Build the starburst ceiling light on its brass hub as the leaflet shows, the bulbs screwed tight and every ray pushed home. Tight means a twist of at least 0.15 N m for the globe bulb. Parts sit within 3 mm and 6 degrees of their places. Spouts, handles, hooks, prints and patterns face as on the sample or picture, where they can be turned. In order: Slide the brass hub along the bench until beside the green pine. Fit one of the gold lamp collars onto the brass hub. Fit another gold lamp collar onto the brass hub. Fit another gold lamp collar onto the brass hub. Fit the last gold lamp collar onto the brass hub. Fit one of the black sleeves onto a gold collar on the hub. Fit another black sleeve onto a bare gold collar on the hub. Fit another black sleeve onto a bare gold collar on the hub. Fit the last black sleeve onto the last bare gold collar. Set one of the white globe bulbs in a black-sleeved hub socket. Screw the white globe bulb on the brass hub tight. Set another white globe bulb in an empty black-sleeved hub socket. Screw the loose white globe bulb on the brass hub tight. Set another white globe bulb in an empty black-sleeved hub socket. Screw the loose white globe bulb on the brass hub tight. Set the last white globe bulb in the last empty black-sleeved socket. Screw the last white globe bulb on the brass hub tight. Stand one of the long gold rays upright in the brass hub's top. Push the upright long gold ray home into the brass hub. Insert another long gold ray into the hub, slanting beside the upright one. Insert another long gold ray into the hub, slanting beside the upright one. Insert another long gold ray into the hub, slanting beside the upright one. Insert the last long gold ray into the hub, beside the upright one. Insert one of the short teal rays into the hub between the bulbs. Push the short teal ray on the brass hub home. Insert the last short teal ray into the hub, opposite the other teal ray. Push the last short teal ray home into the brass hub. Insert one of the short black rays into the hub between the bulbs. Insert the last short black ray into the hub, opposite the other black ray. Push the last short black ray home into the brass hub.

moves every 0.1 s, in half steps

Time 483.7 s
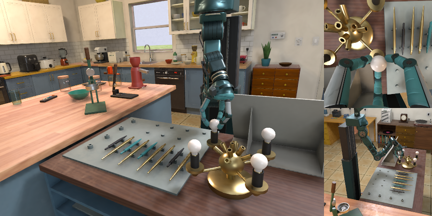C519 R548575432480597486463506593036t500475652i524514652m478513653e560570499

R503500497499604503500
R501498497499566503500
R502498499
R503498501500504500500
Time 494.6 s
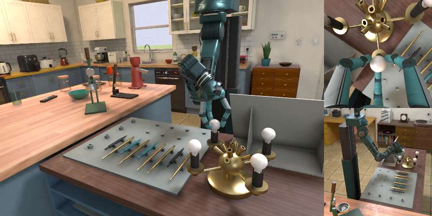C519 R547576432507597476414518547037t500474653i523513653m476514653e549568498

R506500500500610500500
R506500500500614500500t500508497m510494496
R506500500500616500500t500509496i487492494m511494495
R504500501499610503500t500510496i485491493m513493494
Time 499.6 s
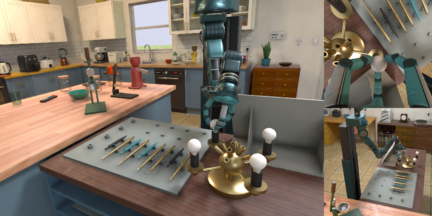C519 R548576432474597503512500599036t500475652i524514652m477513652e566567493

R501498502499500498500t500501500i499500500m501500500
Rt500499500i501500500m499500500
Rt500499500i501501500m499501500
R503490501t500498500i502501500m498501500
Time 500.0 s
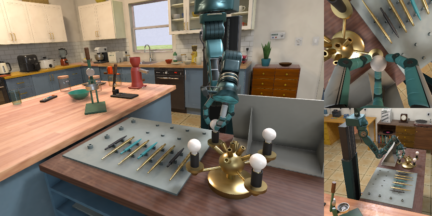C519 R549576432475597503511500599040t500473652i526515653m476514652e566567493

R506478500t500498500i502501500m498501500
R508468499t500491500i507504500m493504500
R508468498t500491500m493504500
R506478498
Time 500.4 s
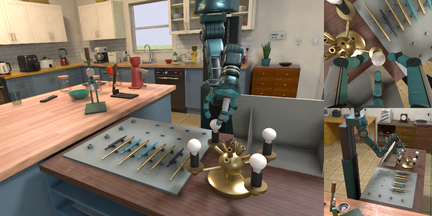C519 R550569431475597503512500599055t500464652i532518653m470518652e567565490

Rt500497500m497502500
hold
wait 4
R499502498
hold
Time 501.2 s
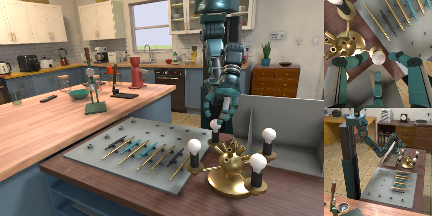C519 R550569431475597503512500599059t500462652i533519653m467519653e567565489

hold
hold
R489484510500492500500t500505500i495497500m505497500
R475470521499482498500t500511500i490494500m510494500
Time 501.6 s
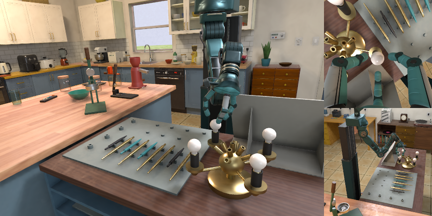C519 R549567432475597502508500600053t500465652i531518653m470517653e566564489

R453474524497468497500t500512500i489494500m511494500
R435494521496454495500t500502500i497498499m503498499
R425522510504448492500t500505498i492495497m508496497
R422546498512446492500t500501500i499500500m501500500
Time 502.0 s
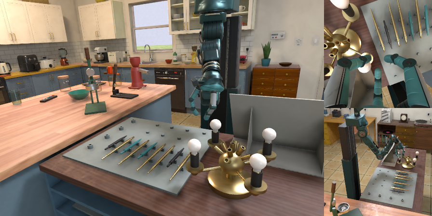C519 R535568436480598495475500597033t500474651i521512651m479512651e555565491

R420564493511448490500t500504499i495497499m505497499
R417568496509450489500t500507498i492495497m508495497
R410560506509448489500t500500501i500500501m500500501
R408552513511446488500t500499501i500500501m500500501
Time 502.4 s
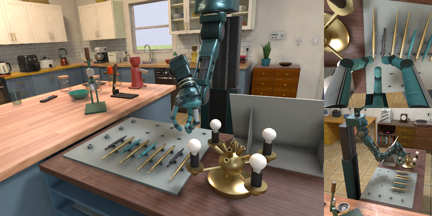C519 R517581436489599497441496580025t500477651i518510651m483510651e543565495

R412562508507452489500i504502502m495503502
R422574498503458489500t500499501
R428572505500460487500i502501501
R435562515501460489500
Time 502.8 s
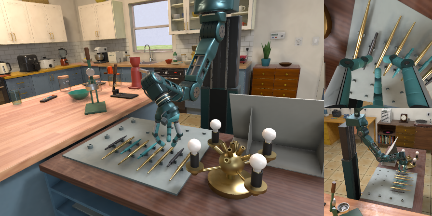C519 R501596437499600498419500558031t500476653i520512652m479512652e531559495

R457552516502470493500
R480544511501484496500
R494526506
hold
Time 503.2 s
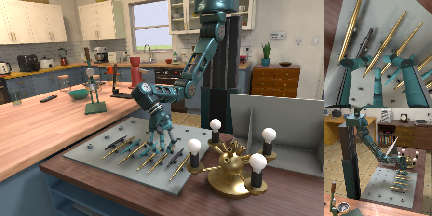C519 R497603439502600499413503549031t500476653i520512653m479512652e526556495

R502500499501500502500
hold
R500502500
R500508500
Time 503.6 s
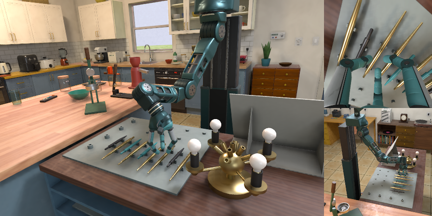C519 R497604439502600499413502549031t500476653i520512653m479512652e526556495

R499514498
R501520497
R501524497
R502524499
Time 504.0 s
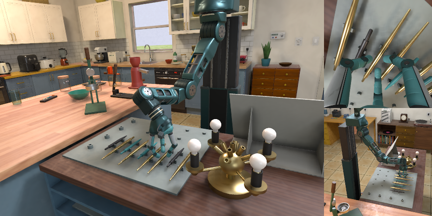C519 R497608439502600499413502549031t500476653i520512653m479512652e526556495

R500518500
hold
R500502500
R500500500
hold
Rt500503500i497498500m502499501
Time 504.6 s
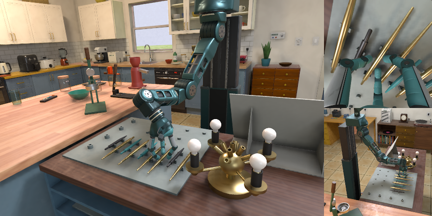C519 R497610439502600499413502549031t500476653i520512653m479512652e527557495

Rt500506500i495497500m503498501
Rt500506500m504498500
Rt500506500i495497500m505497500
R498500501t500506500i495497500m505497500
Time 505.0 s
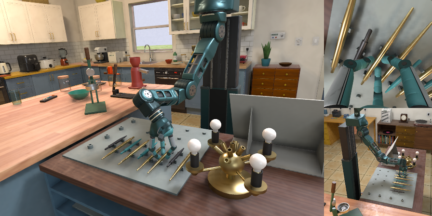C519 R497610439502600499413502549021t500482653i516509653m483510653e527557495

Rt500500499i495497500m505497500
Ri494496499m501499499
Ri493496499
R498500501t500509497i491495495m509495496
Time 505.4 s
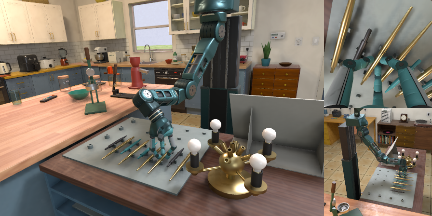C519 R497610439502600499413502549017t500480653i512507654m486508652e526556495

R498500501500498500500t500523489i477487483m525486484
Rt500533480i466480469m535480471
Rt500536476i464479464m534480467
R500496500i467481467m531482470
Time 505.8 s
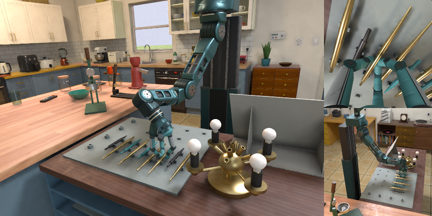C519 R496610439502600499412502548005t500481653i506503650m495503648e526556495

R500488500m530483471
R501478502500502500500
R501470502
R500468500
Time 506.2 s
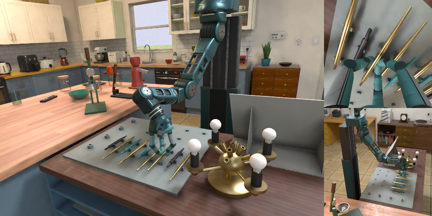C519 R497606439502600499413502549005t500481653i506503649m495503648e526556495

R500478500
hold
R500500500
hold
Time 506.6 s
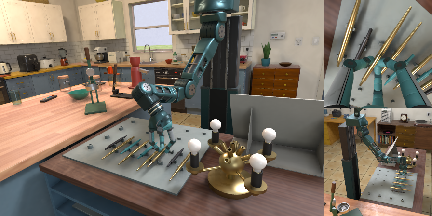C519 R496603439502600499413502549005t500481653i506503649m495503648e526556495

R499496498
R504482492496500501500
R508466480490500503500
R519472454477502506500
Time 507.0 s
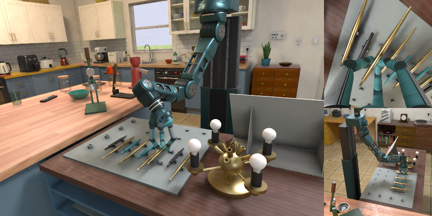C519 R497599436500600494413503549005t500481653i506503649m495503648e526556495

R530482431463502508500
R540476428454496509500
R543460440453490509500
R548442461453482511500
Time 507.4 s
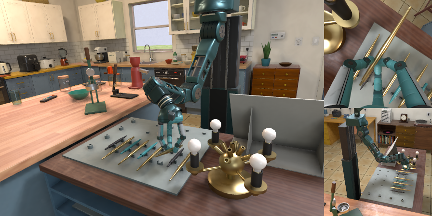C519 R506592421495593463410512543005t500481653i506503649m495503648e533561497

R552430479455476510500
R555428482455476510500
R558432477453478509500
R558436473453482509500
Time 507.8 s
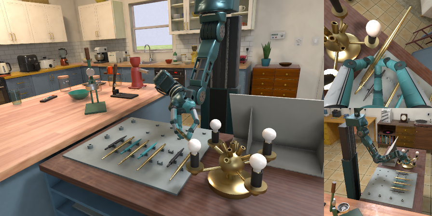C519 R517577416497574433404516522005t500481653i506503649m495503648e539567503

R560436472453484509500
R563436473453482509500
R563438473451482510500
R563440475451484510500
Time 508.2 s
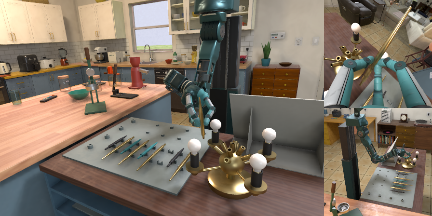C519 R531563409502546411401513505005t500481653i506503649m495503648e545571507

R565444474451484510500
R567444474451486510500
R567446474453486509500
R566458476454486509500
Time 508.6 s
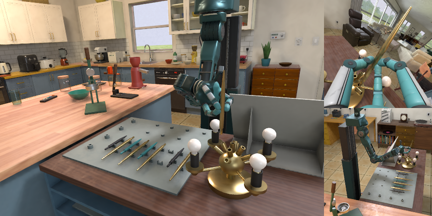C519 R545550404509514401401505491005t500481653i506503649m495503648e551573510

R558478479459488509500
R536508488473492507500
R515530495
R502526499
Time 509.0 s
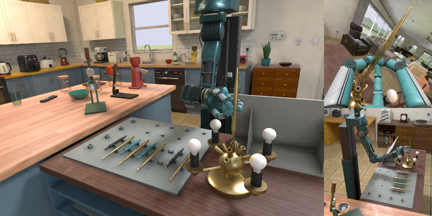C519 R552552401514498401401500486005t500481653i506503649m495503648e554574512

R500510500
R498502501500500500500
R500500500
R500500500
R500502500
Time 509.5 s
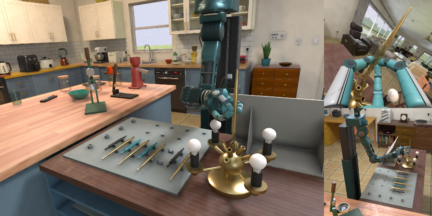C519 R552552401514498401401500486005t500481653i506503649m495503648e555575512

R500506500
R498510501
R499512503
R501512502
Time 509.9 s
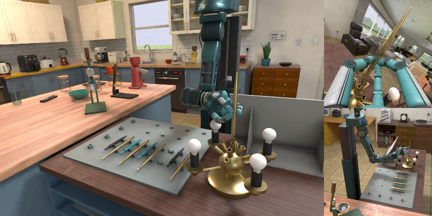C519 R552555402514498401401500486005t500481653i506503649m495503648e555575512

R500512500
R500510500
R500510500502500499500
R499512498
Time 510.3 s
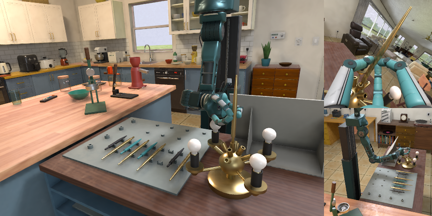C519 R552557401514499401401500486005t500481653i506503649m495503648e555575513

R499514498
R501514497502500499500
R501516497
R501516497
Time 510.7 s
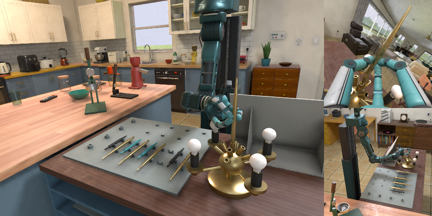C519 R552559401514499401401501486005t500481653i506503649m495503648e555575513

R500514500503500501500
R500510500
hold
R499506498502500499500
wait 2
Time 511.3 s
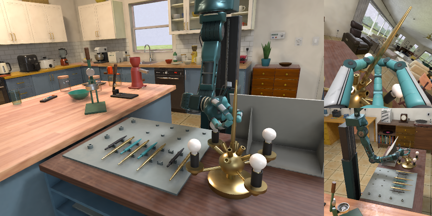C519 R552560401514500401401501486005t500481653i506503649m495503648e555575513

R501506502500500500500
R501508502498500501500
R501508502
hold
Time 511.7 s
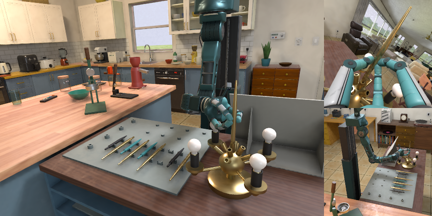C519 R552560401514498401401500486005t500481653i506503649m495503648e555575514

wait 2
R500502500500500500500t500533479i471484473m526485476
R500500500t500517490i488493489m510494491
Rt500498498i510506501m489506502
Rt500491499i518511503m481511504
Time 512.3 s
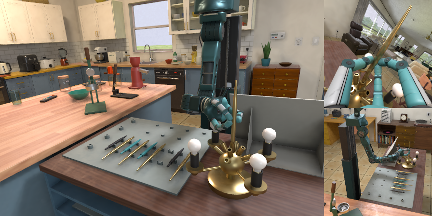C519 R552560401514498401401501486013t500478652i509505649m491505648e555575514

Rt500491500i520512504m479512505
R503498501
Rt500498500i505503501m495503501
R501498502t500501500i499500500m500500501
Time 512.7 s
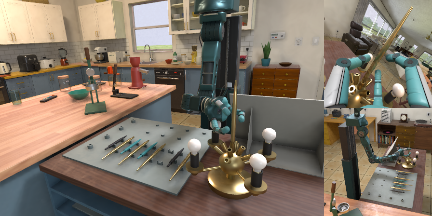C519 R552560402514498401401500486043t500471652i526515653m474515652e556575514

R497492511m502499500
R497484522
R495478531
R496478533
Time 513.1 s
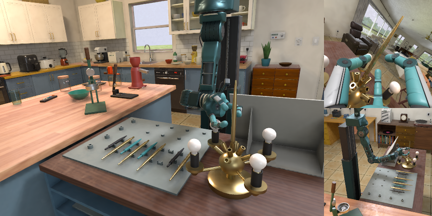C519 R552557406513499401401500487040t500472652i524514652m475514652e556576516

R497484522
R499494509
hold
hold
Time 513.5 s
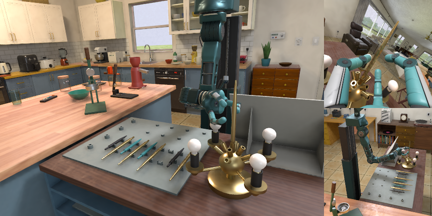C519 R551555409514498401401500486040t500472652i524514652m475514652e557577518

R501496496510498497500
R502490493522494495500
R503482491533492491500
R503476489545494490500
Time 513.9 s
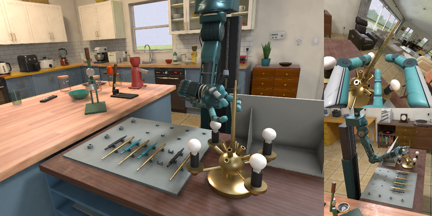C519 R552553407518515403402508483040t500472652i524514652m475514652e554575514

R503470489551498490500
R503466489556500490500
R501466491558504490500
R501470491558510490500
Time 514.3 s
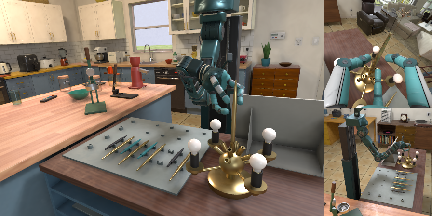C519 R552547405519551416403520490040t500472652i524514652m475514652e547567498

R503478489558514490500
R503486489556516490500
R504496488554520491500
R506504485552524491500
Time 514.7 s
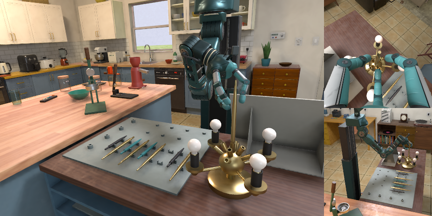C519 R553546403514579440404527513040t500472652i524514652m475514652e544556482

R508510485550526492500
R508514485550528492500
R508510485547532491500
R508502485544534492500
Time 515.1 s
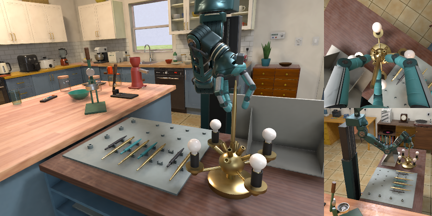C519 R554549401510595470412523542040t500472652i524514652m475514652e546545472

R508496487541534495500
R507498489536532495500
R504514494524524496500
R503528497512514498500
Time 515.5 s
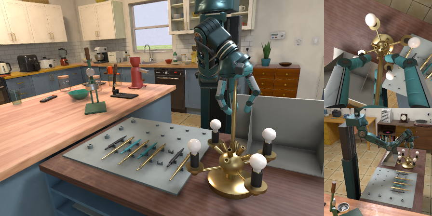C519 R555551399509599490423513563040t500472652i524514652m475514652e549537466

R502524499
hold
hold
R500504500
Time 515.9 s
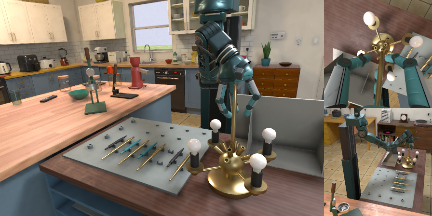C519 R556552400509599491424513564040t500472652i524514652m475514652e549539466

R500508500
R500510500502498499500
R498512501
R499514498
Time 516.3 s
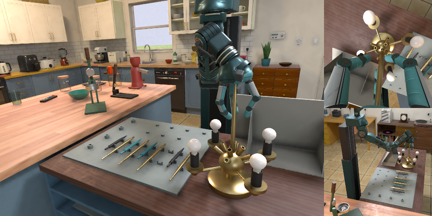C519 R556554400509599491424513563040t500472652i524514652m475514652e549539466

R499516498
R499516496503500501500
R499516496
hold
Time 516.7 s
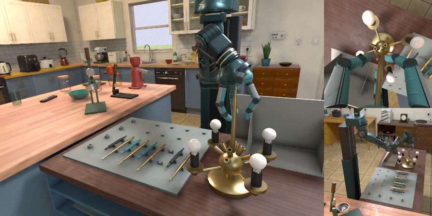C519 R555555399509599492423512563040t500472652i524514652m475514652e550539466

hold
R499508498
R500500500500500500500
R498488501
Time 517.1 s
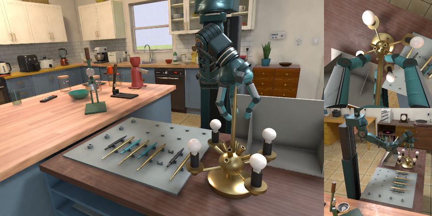C519 R555554399508599492423512563040t500472652i524514652m475514652e550539466

R495470504
R492444507
R485428507
R458436493501502502500
